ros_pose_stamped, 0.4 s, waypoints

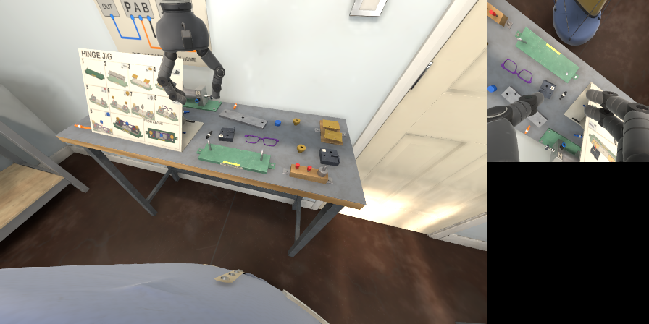R 494 323 208, -1 -1 -100, -63 77 0, 73, tips 0 -55 177, 15 40 170, -15 40 170. Base. Camera 127 29 426, 62 25 -75, 38 -93 0
pose: {position: {x: 0.4943, y: 0.3225, z: 0.2080}, orientation: {x: 0.337, y: -0.941, z: 0.002, w: 0.005}}
gripper: {position: 0.0726}
thumb: {thumb_x: 0.0000, thumb_y: -0.0550, thumb_z: 0.1767}
index: {index_x: 0.0152, index_y: 0.0400, index_z: 0.1698}
middle: {middle_x: -0.0152, middle_y: 0.0400, middle_z: 0.1698}
base: {forward: 0.0000, left: 0.0000, turn_left: 0.000}

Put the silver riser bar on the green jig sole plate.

pose: {position: {x: 0.5603, y: 0.3056, z: 0.1803}, orientation: {x: 0.444, y: -0.896, z: 0.005, w: 0.001}}
gripper: {position: 0.0558}
thumb: {thumb_x: 0.0000, thumb_y: -0.0395, thumb_z: 0.1734}
index: {index_x: 0.0152, index_y: 0.0344, index_z: 0.1664}
middle: {middle_x: -0.0152, middle_y: 0.0344, middle_z: 0.1664}
base: {forward: -0.0002, left: 0.0001, turn_left: 0.000}
